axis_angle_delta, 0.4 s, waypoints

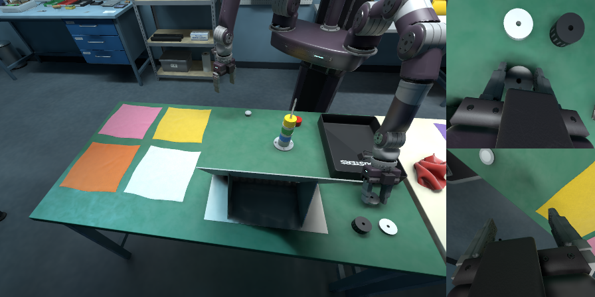R 444 -217 963, 1 0 -100, 100 1 1, 94. L 454 537 826, 39 36 -85, 67 -75 -1, 49. Base. Camera 1045 413 1503, -44 -49 -76, -71 70 -4

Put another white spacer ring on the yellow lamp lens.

right position: 0.0 0.0 0.0; rotation: 0.94 -0.35 -0.02 0.1
left position: 0.1 -2.6 13.0; rotation: 0.04 -0.04 -1.00 2.3; gripper: 4.0
base: 0.0 0.0 0.0
